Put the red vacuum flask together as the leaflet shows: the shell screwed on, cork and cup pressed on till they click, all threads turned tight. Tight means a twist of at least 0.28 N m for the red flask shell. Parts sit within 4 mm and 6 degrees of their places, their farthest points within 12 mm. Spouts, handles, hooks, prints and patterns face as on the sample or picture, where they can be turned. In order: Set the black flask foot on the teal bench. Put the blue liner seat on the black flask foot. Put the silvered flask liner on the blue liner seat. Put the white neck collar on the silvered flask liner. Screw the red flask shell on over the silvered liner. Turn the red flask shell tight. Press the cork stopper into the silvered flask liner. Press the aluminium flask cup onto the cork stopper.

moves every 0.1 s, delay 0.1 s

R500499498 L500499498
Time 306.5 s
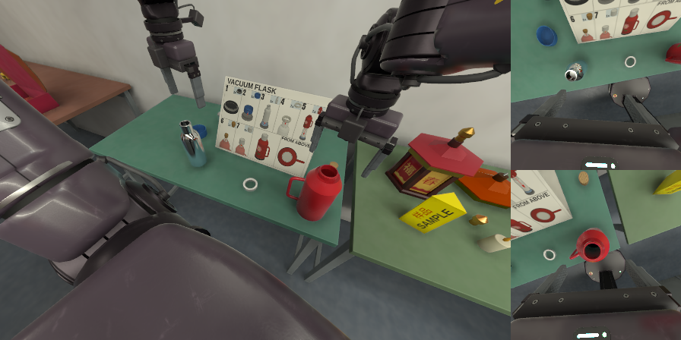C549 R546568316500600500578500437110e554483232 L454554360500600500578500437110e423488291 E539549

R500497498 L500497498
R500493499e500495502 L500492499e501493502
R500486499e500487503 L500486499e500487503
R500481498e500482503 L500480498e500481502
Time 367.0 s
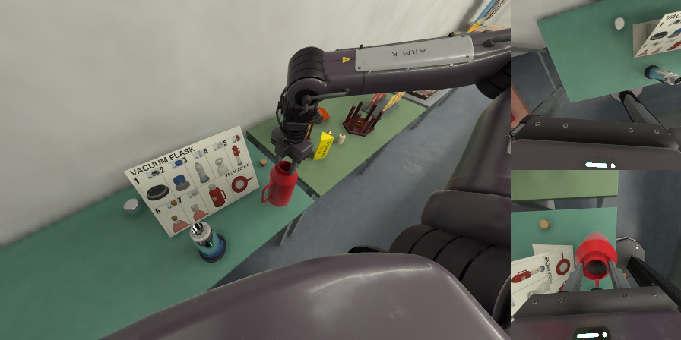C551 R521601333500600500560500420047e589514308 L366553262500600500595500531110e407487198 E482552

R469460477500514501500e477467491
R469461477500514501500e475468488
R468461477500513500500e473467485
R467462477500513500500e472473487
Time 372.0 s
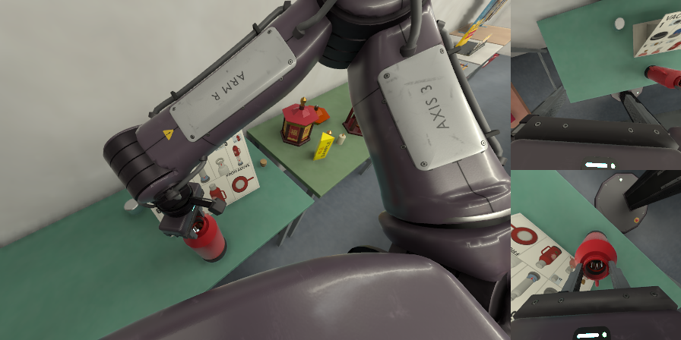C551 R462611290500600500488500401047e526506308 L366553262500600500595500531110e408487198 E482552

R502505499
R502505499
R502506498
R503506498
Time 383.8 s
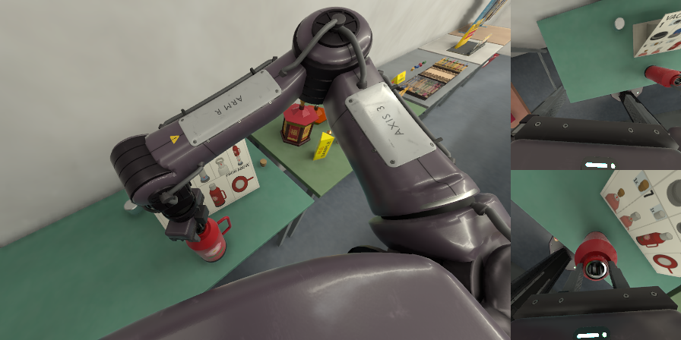C551 R461617290500600500521500598046e525523318 L366553262500600500595500531110e408487199 E482552

R502505500501516500500
R502505500501506500500
hold
hold
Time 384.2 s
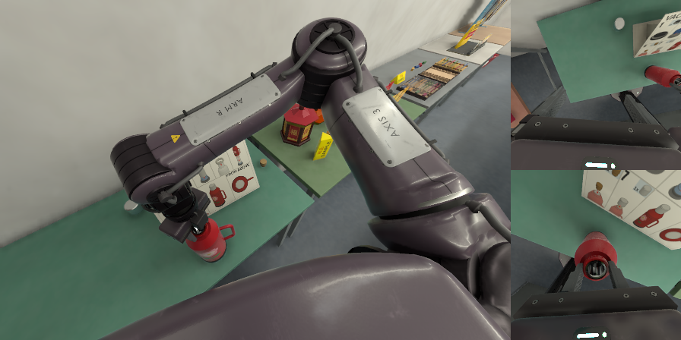C551 R461617290500600500541500591046e525524318 L366553262500600500595500531110e408487199 E482552

R502502500e498497498
R502500500501500500516e499494497
Re499495498
hold
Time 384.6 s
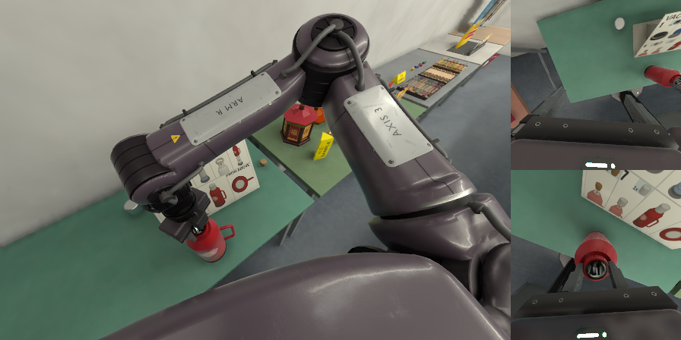C551 R462617289500600500541500591046e526522317 L366553262500600500595500531110e408487199 E482552

hold
hold
hold
R501499499500498500500
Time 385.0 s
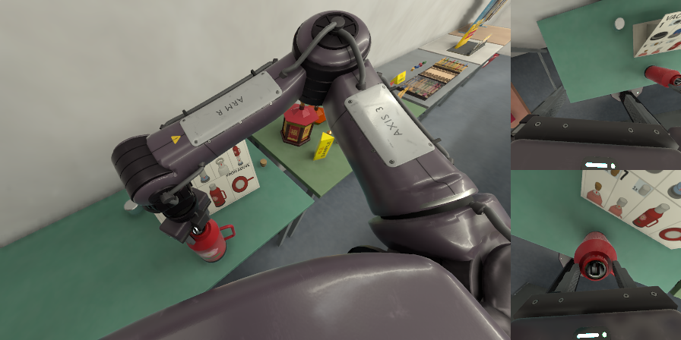C551 R462617290500600500541500591062e525522317 L366553262500600500595500531110e408487198 E482552

R501499499500489500500
R501500499500478500500
R501500499500464500500
R501499499500454500500e498487493
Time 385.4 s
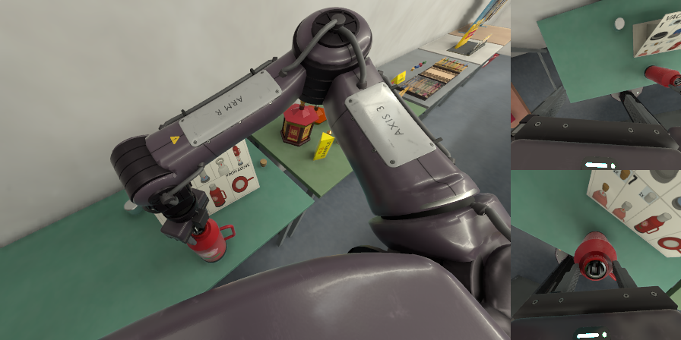C551 R462617289500600500518500598062e525521316 L366553262500600500595500531110e408487198 E482552

R502499500500449500500
R502500500500448500500
R501500499500449500500e497486491
R501499499500449500500
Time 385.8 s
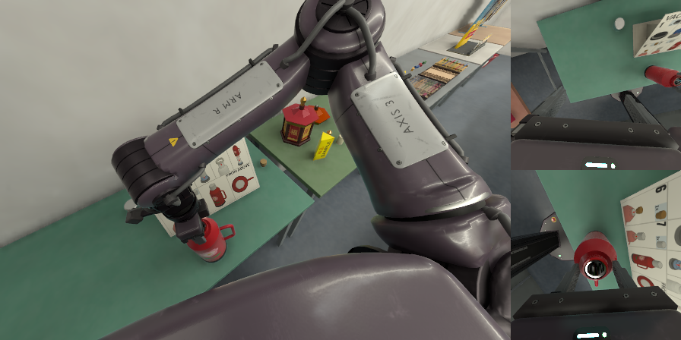C551 R462617290500600500444500583062e525514313 L366553262500600500595500531110e408487199 E482552

R501499499500448500500
R502500499500448500500e496486489
R502500500500449500500
R501499499500448500500
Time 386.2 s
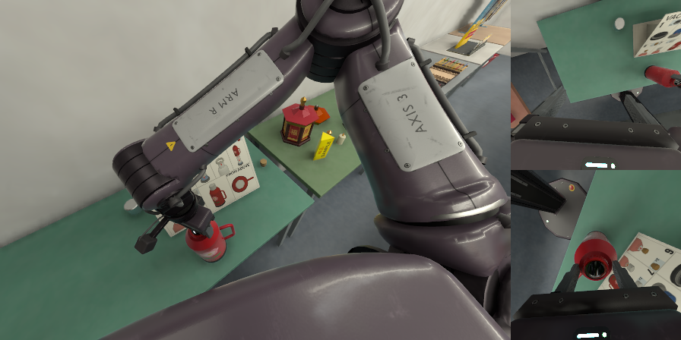C551 R462617289500600501402500519062e524508308 L366553262500600500595500531110e408487199 E482552

R501499499500448500500e496487487
R501500500500449500500
R501500499499449500500
R502499499499449500500e496487486
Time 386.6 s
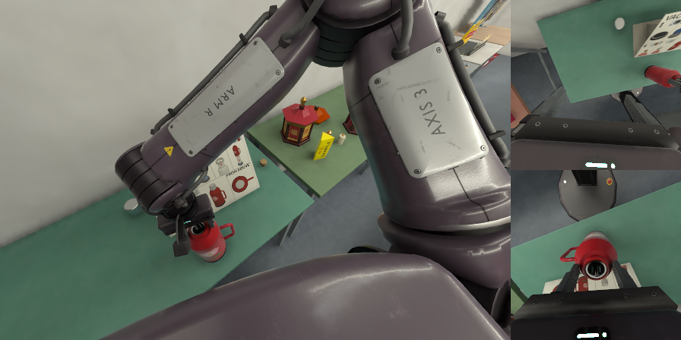C551 R462617290500600501417501444062e522502303 L366553262500600500595500531110e408487199 E482552

R502499499500448500500
R501500499500448500500
R501500500500448500500
R502499500500449500500
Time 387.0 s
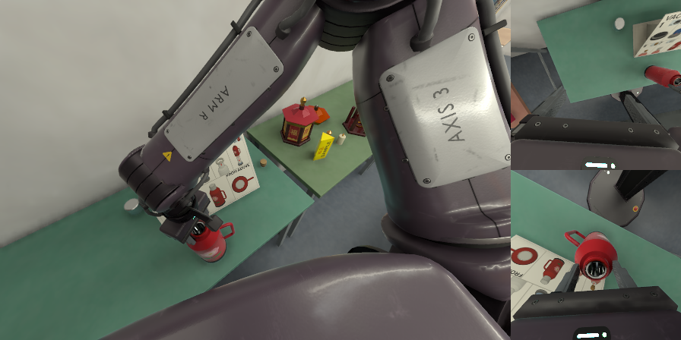C551 R462617289501600500482500402062e520497296 L366553262500600500595500531110e408487199 E482552

R502499500500449500500e498496493
R501500499500448500500e499501501
R501500499500448500500e499501501
R501499500500449500500e499500500
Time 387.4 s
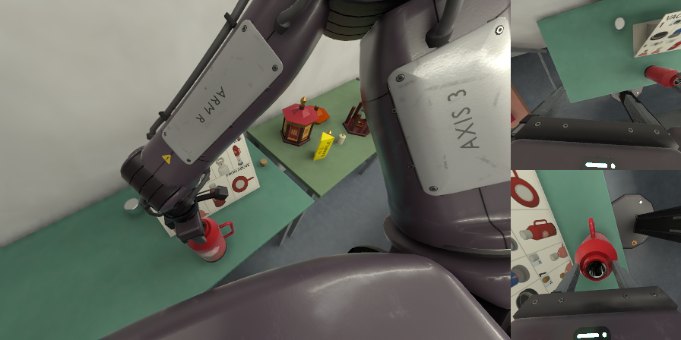C551 R462617290500600501557500418062e520496294 L366553262500600500595500531110e408487199 E482552

R501499500500449500500e499501501
R501500499499448500500e499500499
R502500499500448500500e499501500
R502499499500450500500
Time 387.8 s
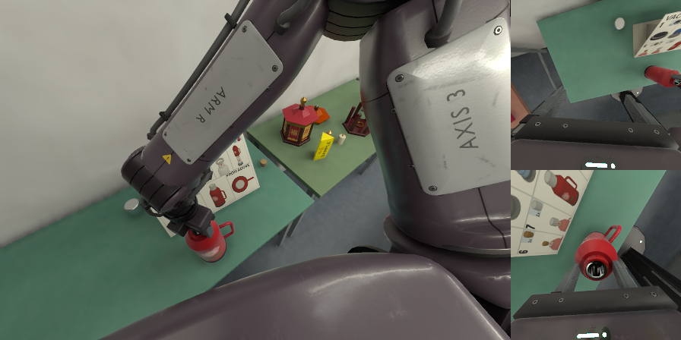C551 R462617290500600500598500482062e520496294 L366553262500600500595500531110e408487199 E482552

R501499499500459500500
R501499499500471500500
R501500499500485500500
R502500500500495500500
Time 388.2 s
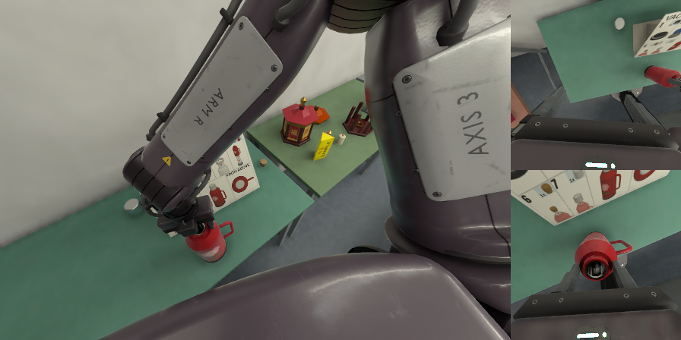C551 R462617290500600500593500537062e519494291 L366553262500600500595500531110e408487199 E482552

hold
R502499499500500500460
R501499499500500500460
R501500499500501500460
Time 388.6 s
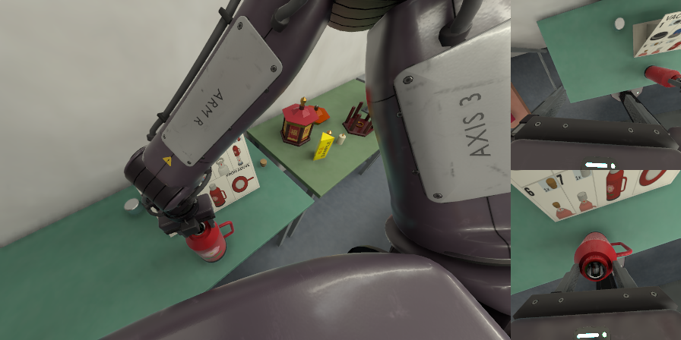C551 R462617290500600500593500538062e519494290 L366553262500600500595500531110e408487199 E482552

R501500499
hold
R501499499500500500460
R502499499500500500490
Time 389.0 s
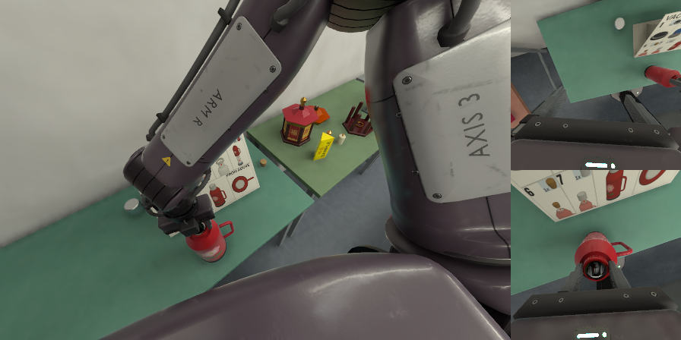C551 R462617290500600500593500537047e519494291 L366553262500600500595500531110e408487199 E482552

R502499499500500500490
R502499500500500500490
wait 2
R501500499
hold
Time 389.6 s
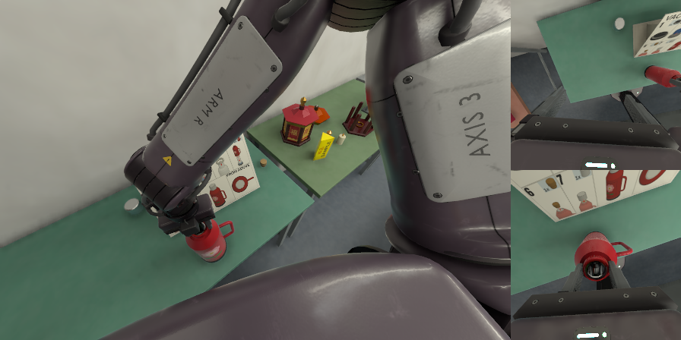C551 R462617290500600500593500537047e519494291 L366553262500600500595500531110e408487199 E482552

hold
hold
R502502499e499505505
R502504499500501500500e499508510
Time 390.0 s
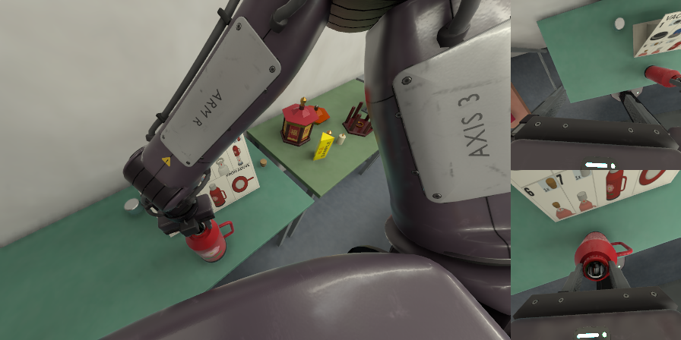C551 R462617290500600500593500537047e519494292 L366553262500600500595500531110e408487199 E482552

R502505500500510500500e500511515
R502505500500522500500
R502505499500535500500
R502505499500545500500
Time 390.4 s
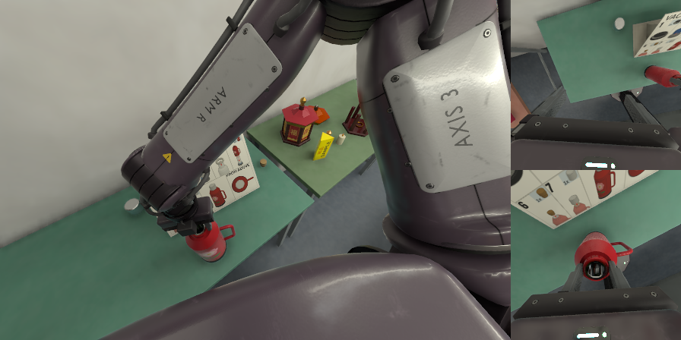C551 R461617290500600500600500507047e520498297 L366553262500600500595500531110e408487199 E482552

R502505499500549500500
R501505499500550500500
R501505499500551501500
R501505499500551501500
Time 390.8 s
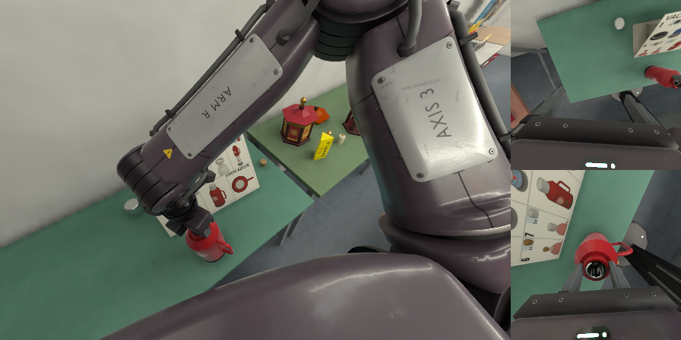C551 R461617290501600501577500437047e522503304 L366553262500600500595500531110e408487199 E482552

R501505500500550501500
R501505500500550501500e501515512
R501505500500550501500
R501505500501550501500
